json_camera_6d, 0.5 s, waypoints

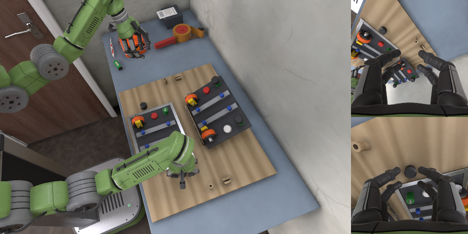R 29 208 790, 8 49 87, -99 10 3, 36, tips 19 -26 147, 18 26 146, -18 26 147, -18 -26 147. L -144 -280 867, 36 56 75, 38 -82 43, 36, tips 18 26 146, 18 -26 147, -18 -26 146, -18 26 147. Base. Camera 856, -8 -49 -87
{"right": {"position": [0.029, 0.208, 0.790], "rotation": [0.075, 0.868, -0.491, -0.994, 0.105, 0.033], "gripper": 0.036, "thumb": [0.019, -0.026, 0.147], "index": [0.018, 0.026, 0.146], "middle": [-0.018, 0.026, 0.147], "ring": [-0.018, -0.026, 0.147]}, "left": {"position": [-0.144, -0.280, 0.867], "rotation": [-0.850, -0.131, 0.509, 0.382, -0.820, 0.427], "gripper": 0.036, "thumb": [0.018, 0.026, 0.146], "index": [0.018, -0.026, 0.147], "middle": [-0.018, -0.026, 0.146], "ring": [-0.018, 0.026, 0.147]}, "base": [0.000, 0.000, 0.000]}

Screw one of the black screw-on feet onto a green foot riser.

{"right": {"position": [0.028, 0.218, 0.809], "rotation": [0.084, 0.867, -0.492, -0.993, 0.113, 0.029], "gripper": 0.023, "thumb": [0.019, -0.021, 0.146], "index": [0.018, 0.020, 0.145], "middle": [-0.018, 0.019, 0.146], "ring": [-0.018, -0.019, 0.145]}, "left": {"position": [-0.144, -0.280, 0.868], "rotation": [-0.851, -0.131, 0.509, 0.382, -0.819, 0.428], "gripper": 0.036, "thumb": [0.018, 0.026, 0.147], "index": [0.018, -0.027, 0.147], "middle": [-0.018, -0.027, 0.146], "ring": [-0.018, 0.027, 0.147]}, "base": [0.000, 0.000, 0.000]}
